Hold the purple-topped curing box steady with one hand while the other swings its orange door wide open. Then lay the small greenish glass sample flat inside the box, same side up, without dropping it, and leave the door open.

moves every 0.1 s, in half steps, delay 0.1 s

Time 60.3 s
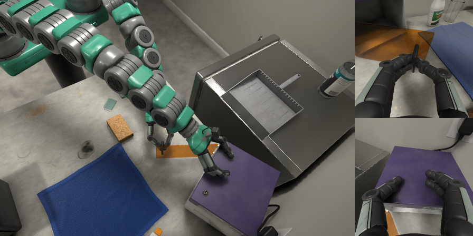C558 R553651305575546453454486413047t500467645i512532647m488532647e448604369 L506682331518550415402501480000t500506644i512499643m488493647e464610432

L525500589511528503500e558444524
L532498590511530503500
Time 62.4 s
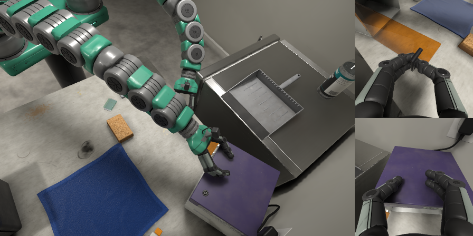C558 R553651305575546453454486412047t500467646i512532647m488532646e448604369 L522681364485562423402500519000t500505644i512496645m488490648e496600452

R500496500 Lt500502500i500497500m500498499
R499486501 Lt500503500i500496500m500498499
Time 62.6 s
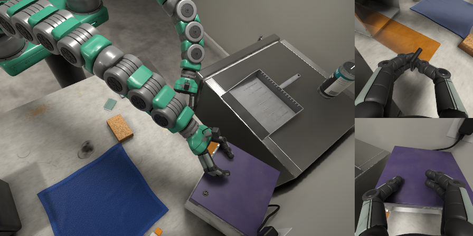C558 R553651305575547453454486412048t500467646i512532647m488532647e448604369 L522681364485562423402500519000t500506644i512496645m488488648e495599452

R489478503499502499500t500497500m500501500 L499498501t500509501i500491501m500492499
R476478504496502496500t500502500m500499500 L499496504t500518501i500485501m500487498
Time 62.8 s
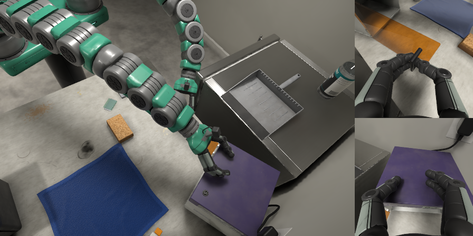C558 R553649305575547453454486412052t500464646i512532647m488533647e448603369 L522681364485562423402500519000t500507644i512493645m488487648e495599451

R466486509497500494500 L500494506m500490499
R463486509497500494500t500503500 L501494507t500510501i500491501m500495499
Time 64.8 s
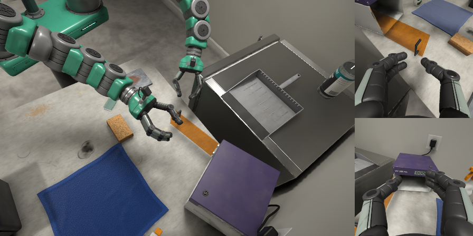C558 R510641330581519444447483417049t500466646i512532647m488532647e401594369 L527667381485562423402500519028t500523646i512478647m488478646e494586461

R431508564497522497500e503470531 L526450559
R425516570500530500500e530460561 L531446565
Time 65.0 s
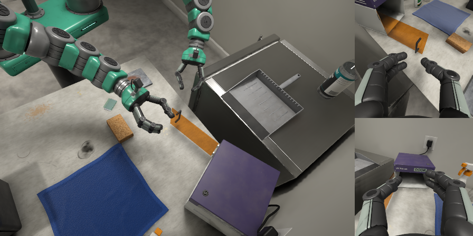C558 R503641336578517440442483420049t500466646i512532647m488532647e398593369 L529662387485562423402500519028t500523646i512478647m488478646e494582465

R421524574501540501500e541476580 L536446569
R420528578501550504500e556490603 L539444575
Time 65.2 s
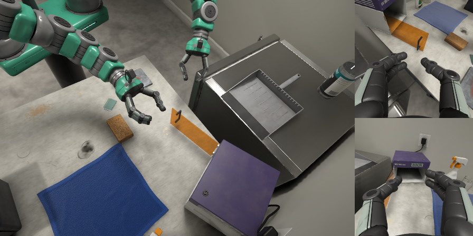C558 R495643343571518431434483427048t500466646i512532647m488532647e400589375 L532656394486562423402500519028t500523646i512478647m488478646e495578470

R421532580504554507500e568494618 L540446573
R425534578504554507500e573494623 L537454562
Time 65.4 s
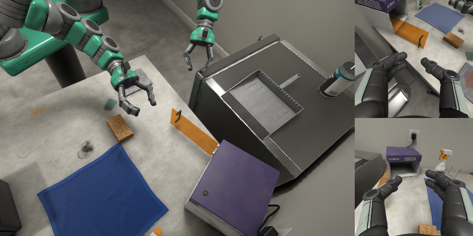C558 R486646351557520420422483440048t500466646i512532647m488532647e405588384 L536650402485562423402500519028t500523646i512478647m488478646e497574476

R431534575506552506500e571498618 L530462552
R434538572507552504500e570504617 L524472541
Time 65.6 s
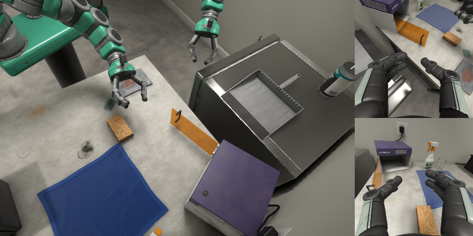C558 R478649359542523412413482454048t500466646i512532647m488532647e411587396 L540646408485562423402500519028t500523646i512478647m488478646e499572482

R435544571507552504500e570508617 L517480528
R438550571509554503500e571512618 L510486518
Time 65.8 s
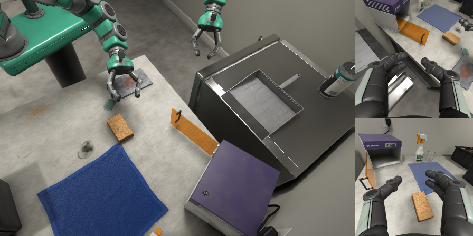C558 R471654366525526407407482469048t500466646i512532647m488532647e418587408 L542643412485562423402500519028t500523646i512478647m488478646e500570486

R435564574510558501500e577518627 L506492508
R435576574511562500500e580528627
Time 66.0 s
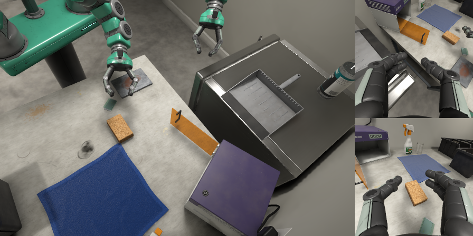C558 R464659374508530405403481486048t500466646i512532647m488532647e425588419 L543642414485562423402500519028t500523646i512478647m488478646e501570488

R444582568511556500500e573540609 L500500500
R459578555510546499500e554550576
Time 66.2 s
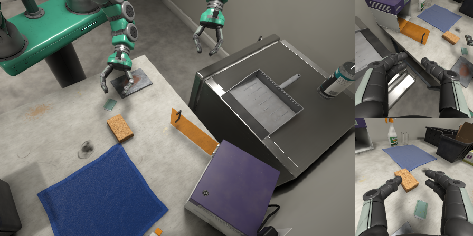C558 R457668381487533407402481507048t500466646i512532647m488532647e433591432 L543642414485562423402500519028t500523646i512478647m488478646e501569488

R472568537507532499500
R482554521504518499500
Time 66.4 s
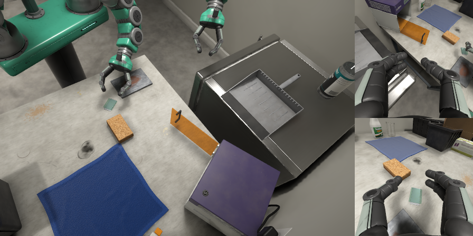C558 R452676387473536411404480521048t500466646i512532647m488532647e439596441 L543641414485562423402500519028t500523646i512478647m488478646e501569488

R489536511501508499500
R496518504
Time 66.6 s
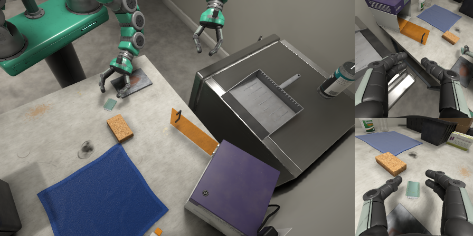C558 R451682389469537413405480526048t500466646i512532647m488532647e441601444 L543641414485562423402500519028t500523646i512478647m488478646e501569488

R500506500
hold
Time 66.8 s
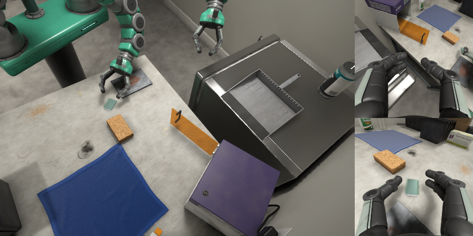C558 R450683389468537413405481526048t500466646i512532647m488532647e441603445 L543641414485562423402500519028t500523646i512478647m488478646e501569488

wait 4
L499498499
hold
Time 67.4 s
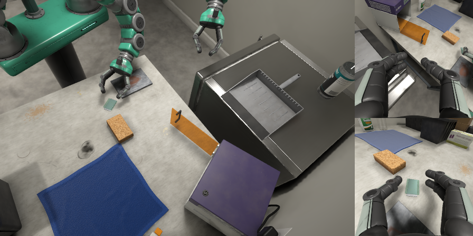C558 R450683389469537413405481526048t500466646i512532647m488532647e441603444 L543641414485562423402500519028t500523646i512478647m488478646e501569488

hold
R499502499
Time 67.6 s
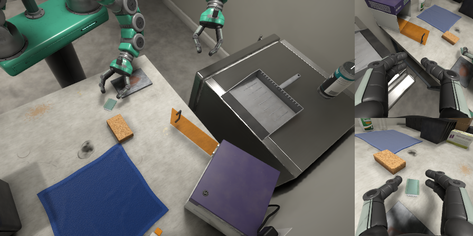C558 R450683389469537413405481526048t500466646i512532647m488532647e441603444 L543641414485562423402500519028t500523646i512478647m488478646e501569488

R496512493
R494524486
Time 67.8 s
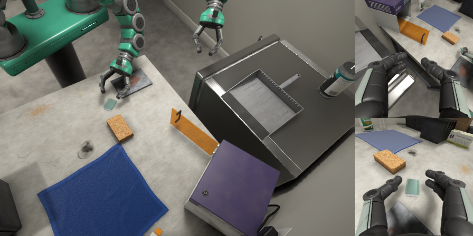C558 R450683389469537413405481526048t500466646i512532647m488532647e441603444 L543641414485562423402500519028t500523646i512478647m488478646e501569488

R491540480
R490550482500498500500
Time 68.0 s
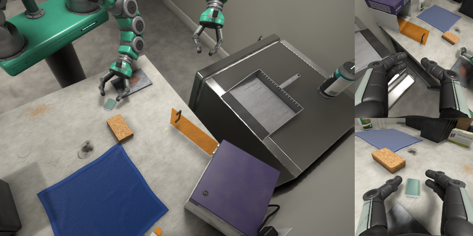C558 R450686387469537413405481526048t500466646i512532647m488532647e442604443 L543641414485562423402500519028t500523646i512478647m488478646e501569488

R493546487
R497534494
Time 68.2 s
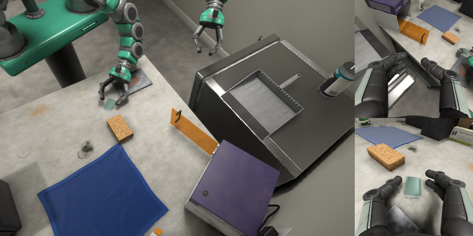C558 R448692385469537412405481526048t500466646i512532647m488532647e442609443 L543641414485562423402500519028t500523646i512478647m488478646e501569488

R500522500
R500512500
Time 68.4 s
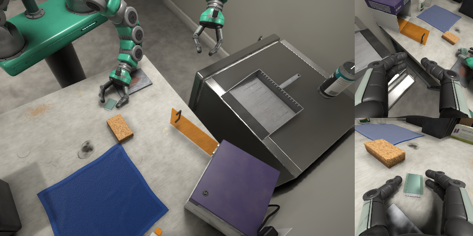C558 R448695385469537412405481525048t500467646i512532647m488532647e443612443 L543641414485562423402500519028t500523646i512478647m488478646e501569488

hold
Rt500499500
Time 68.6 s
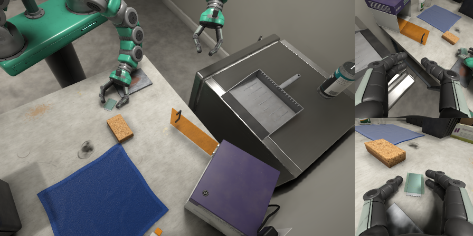C558 R449695385470536412405482525047t500468646i512532647m488532647e443612443 L543641414485562423402500519028t500523646i512478647m488478646e501569488

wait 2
Rt500506500i500494500m500493500
Rt500510500i500489500m500488500
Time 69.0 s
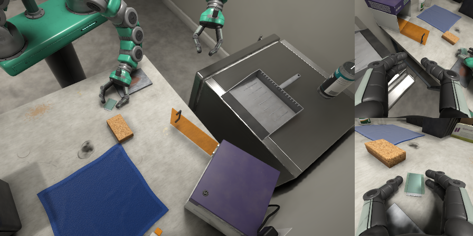C558 R449695385470537412405483525046t500468646i512532647m488532647e443612443 L543641414485562423402500519028t500523646i512478647m488478646e501569488

Rt500504499i500497499m500497499
R496504501t500509498i500495499m500494499
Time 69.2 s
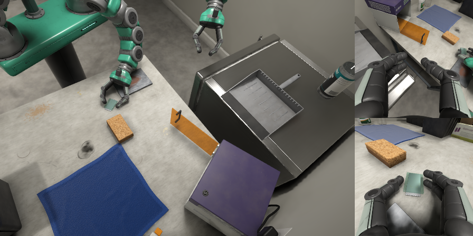C558 R449695385470537412405483525037t500472646i512525647m488526647e443612443 L543641414485562423402500519028t500523646i512478647m488478646e501569488

Rt500512496i500493498m500491497
hold
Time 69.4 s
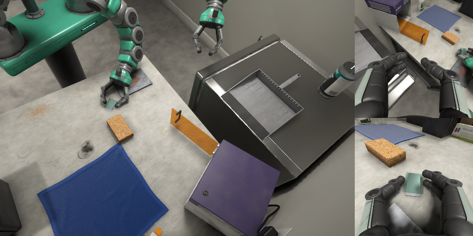C558 R449695385470537412405482525035t500473645i512525646m488526647e443612443 L543641414485562423402500519028t500523646i512478647m488478646e501569488

hold
R497504500i500496499m500490498
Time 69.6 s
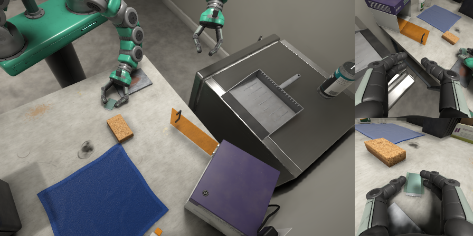C558 R449695385470537412405481525030t500476645i512519645m488526647e443612443 L543641414485562423402500519028t500523646i512478647m488478646e501569488

hold
Rt500509498
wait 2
R499494501
